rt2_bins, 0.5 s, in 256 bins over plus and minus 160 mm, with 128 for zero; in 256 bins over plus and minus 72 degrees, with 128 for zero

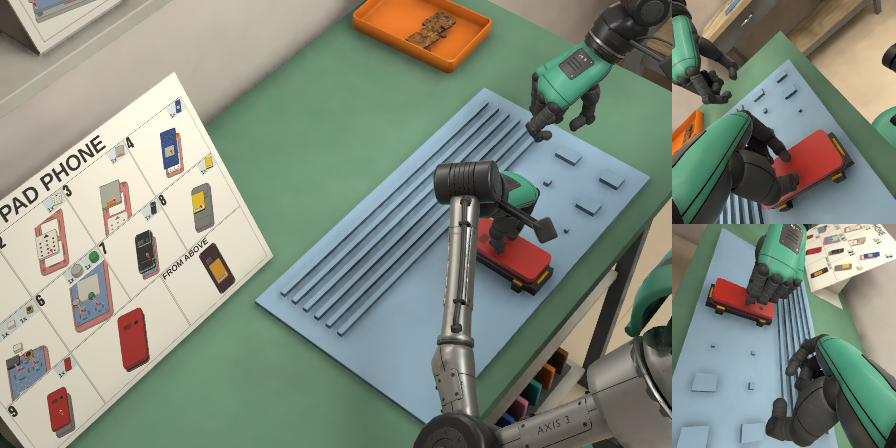R 403 -166 90, 0 0 -100, 43 90 0, 17, tips 17 24 106, 17 70 108, 6 43 74, -10 40 66, -22 39 60. L 366 12 57, 1 0 -100, 1 100 0, 6, tips 15 -31 124, 16 -60 125, 7 -43 74, -10 -40 66, -22 -39 60. Base. Camera -29 835 1180, 41 -48 -78, -77 -64 -1

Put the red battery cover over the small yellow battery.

0 129 128 128 128 128 128 172 126 122 129 127 134 128 128 128 128 128 128 128 128 128 128 129 131 150 128 128 129 201 128 134 128 128 122 128 128 128 128 128 128 128 128 128 128 128 128 128
